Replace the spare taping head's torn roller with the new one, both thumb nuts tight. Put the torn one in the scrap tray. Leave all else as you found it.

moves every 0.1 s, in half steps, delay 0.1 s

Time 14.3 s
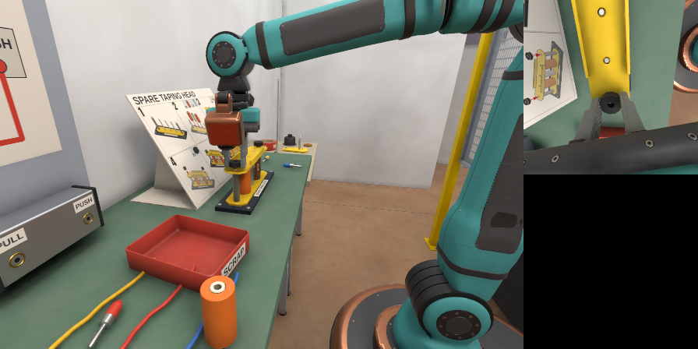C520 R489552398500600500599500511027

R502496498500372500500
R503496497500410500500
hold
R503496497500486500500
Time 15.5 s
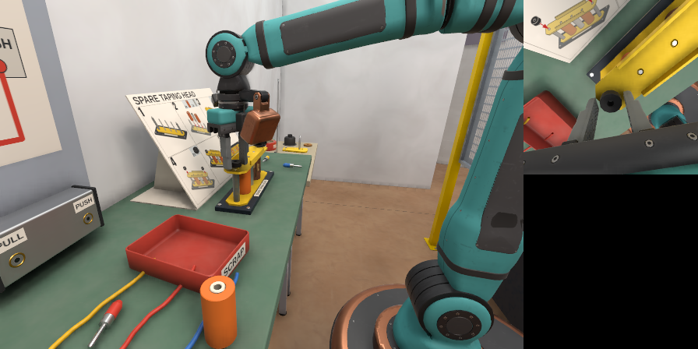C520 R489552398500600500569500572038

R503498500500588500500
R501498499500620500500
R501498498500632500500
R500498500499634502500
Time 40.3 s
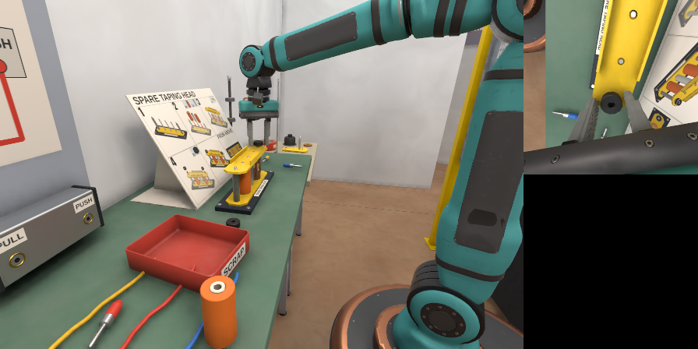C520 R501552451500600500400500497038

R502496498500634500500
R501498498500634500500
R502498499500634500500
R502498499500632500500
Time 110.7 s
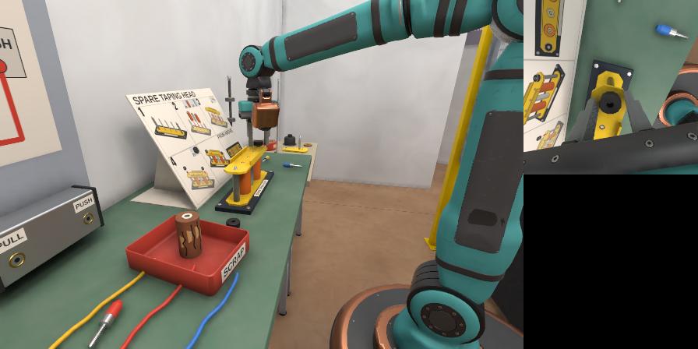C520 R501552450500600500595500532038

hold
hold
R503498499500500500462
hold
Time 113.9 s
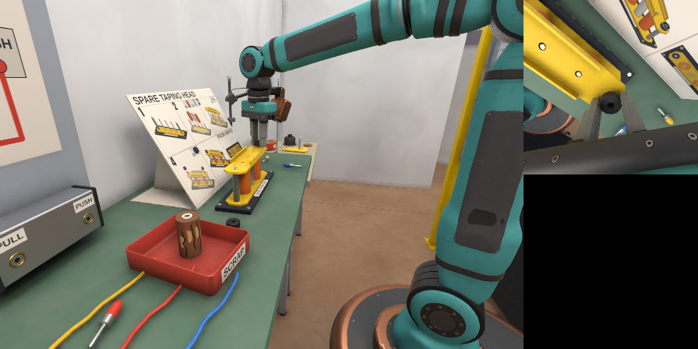C520 R501553451500600500451500587028

R501498498500626500500
R501498498500588500500
R500498498500546500500
hold
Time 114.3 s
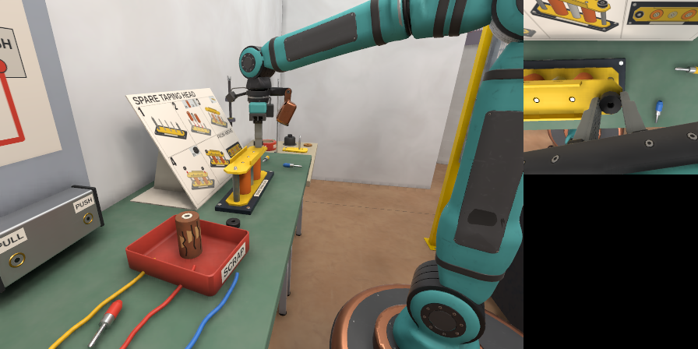C520 R501553450500600500507500600028

hold
hold
R500498500500500500510
hold
hold
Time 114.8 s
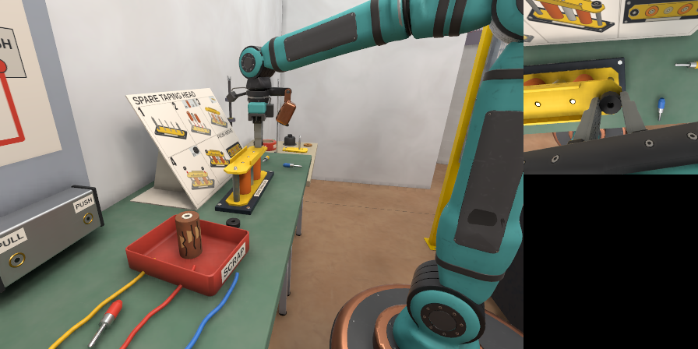C520 R501553451501600500509500600038

hold
R502496498500492502500
R502496498500454500500
R502498498500412500500
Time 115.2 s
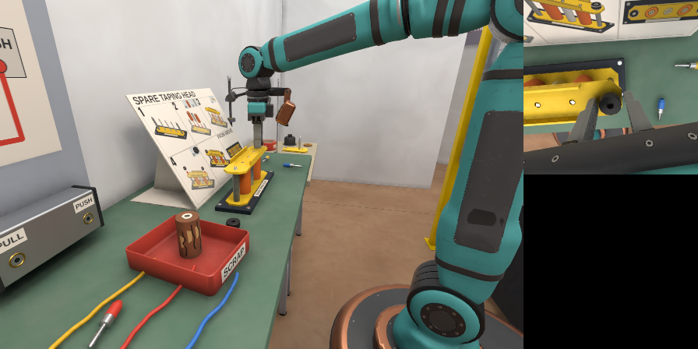C520 R501553451500600500508500600038

R502498498500380500500
R502498498500368500500
R503496499500366500500
R501498498500366500500
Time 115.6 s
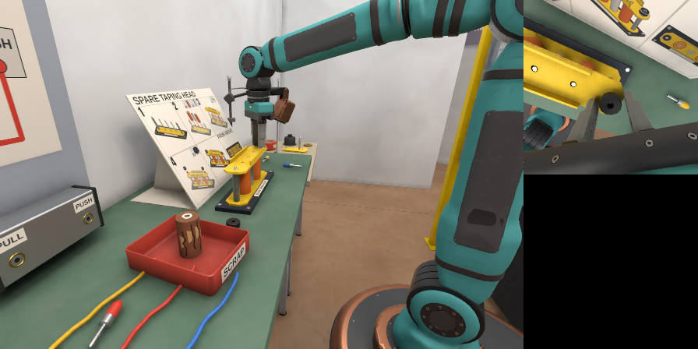C520 R501553451500600500441500581038

R501498499500366500500
R502498499501366502500
R502498499501366502500
R501498498500366502500
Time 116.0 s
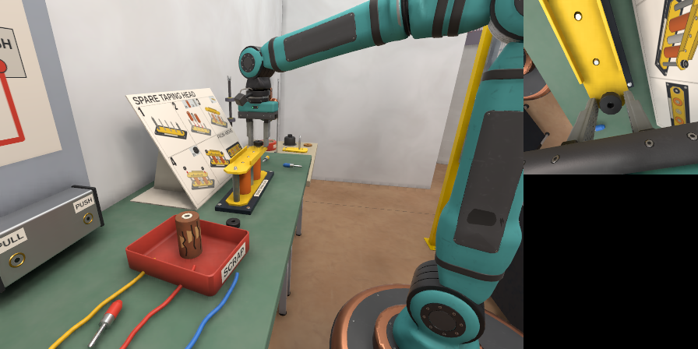C520 R501553451500600500401500513038

R502498498500366500500
R502496498500366500500
R503496499500366500500
R501498498500368500500
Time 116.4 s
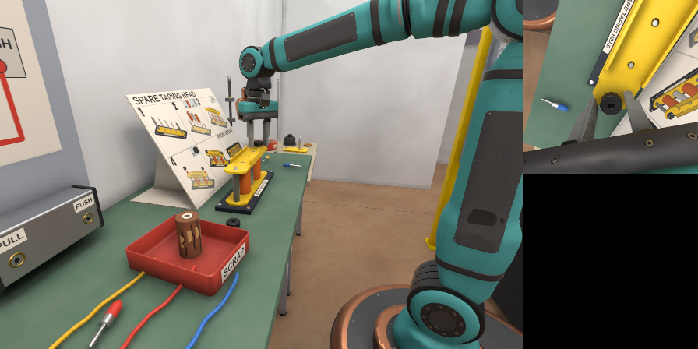C520 R501553451500600500416500446038

R501498499500368500500
R502498499500366500500
R502498499500366500500
R502498498500366500500
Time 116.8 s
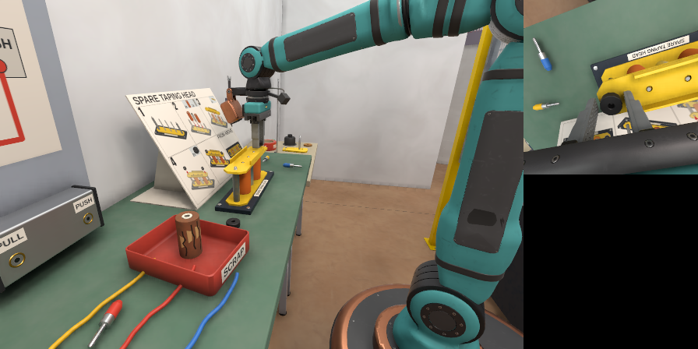C520 R501553451500600500491500400038

R502498498500366500500
R502496498498366500500
R503496499498366499500
R501498498500366500500
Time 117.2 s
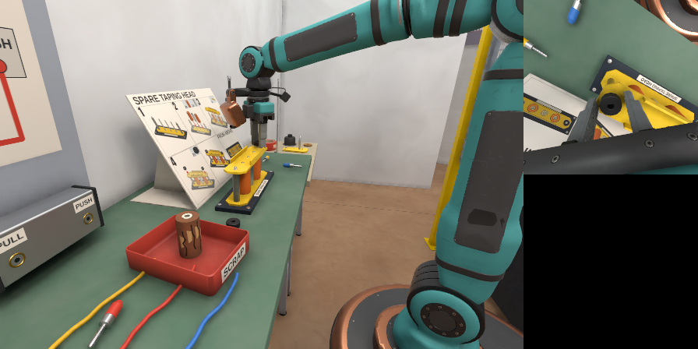C520 R501553451500600500565500424038

R501498499500366500500
R501498497500366500500
R502498499500368500500
R502498498500374500500
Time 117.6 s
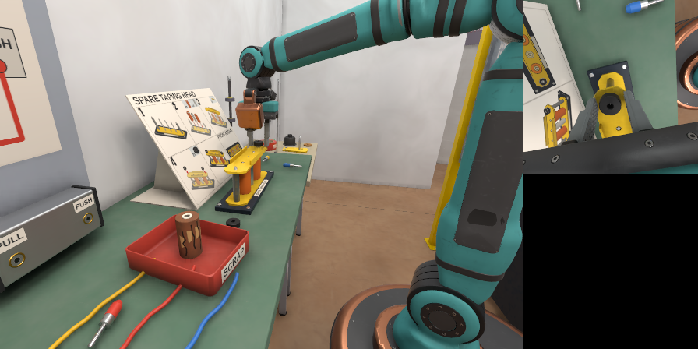C520 R501553451500600500600500495038

R502498498500412500500
R500496498500454500500
hold
hold
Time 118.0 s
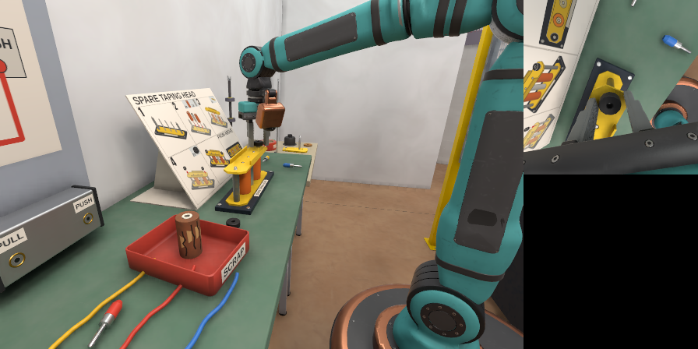C520 R501553451500600500590500543038

R503498499
R503498499500500500461
hold
hold
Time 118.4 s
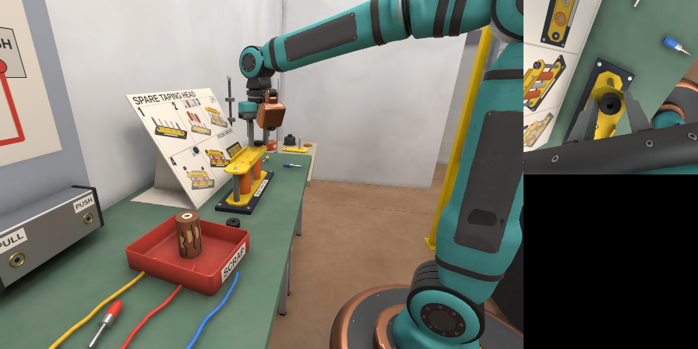C520 R501553451500600500590500543027

hold
R503498499500508500500
R503498499500546500500
R503498499500590500500
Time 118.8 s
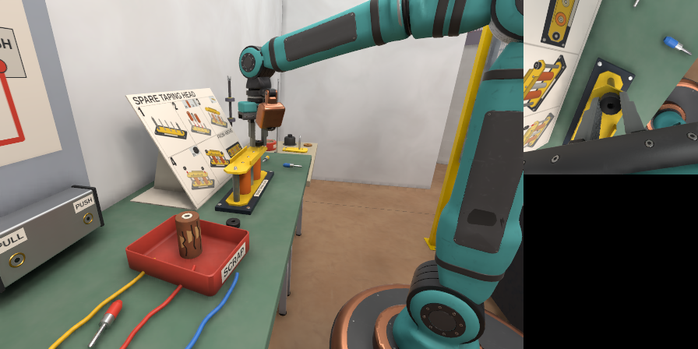C520 R501553451500600500593500537027

R503498499500624500500
R502498498500636500500
R502498498500640500500
R504498499500640500500
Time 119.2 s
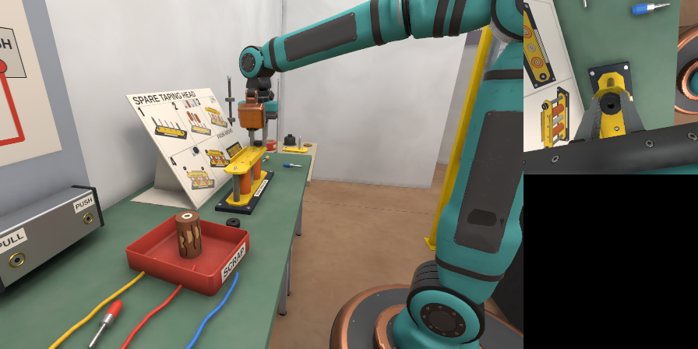C520 R501553451500600500593500462027

R504498498500638500500
R502498499500638500500
R503498500500638500500
R503498499500638500500
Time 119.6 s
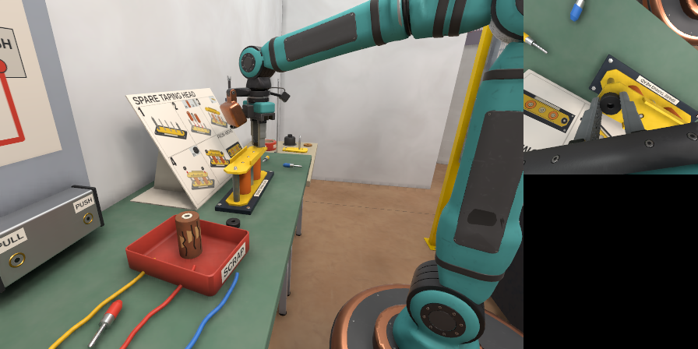C520 R501553451500600500534500406027

R503498499500638500500
R502498498500638500500
R502498500500638500500
R502498499500638500500
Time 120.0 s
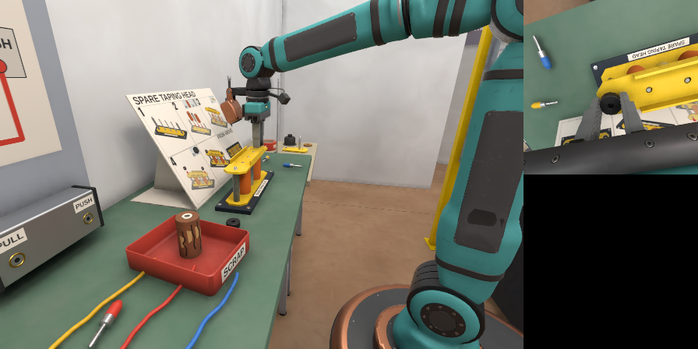C520 R501553450500600500454500411027

R502498499500638500500
R503498500500638500500
R503498500500636500500
R503498499500636500500
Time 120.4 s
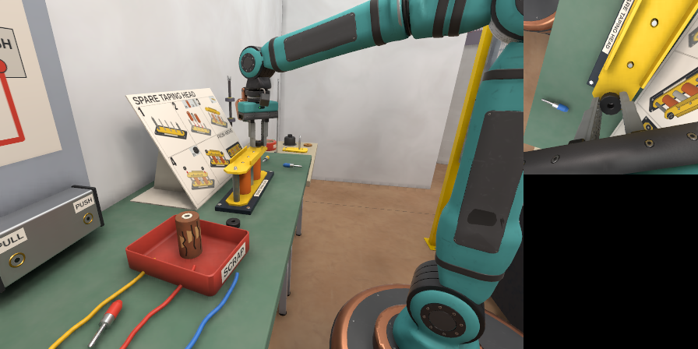C520 R501553450500600500407500464027

R502498499500638500500
R502498500500638500500
R502498500500640500500
R502498499500632500500
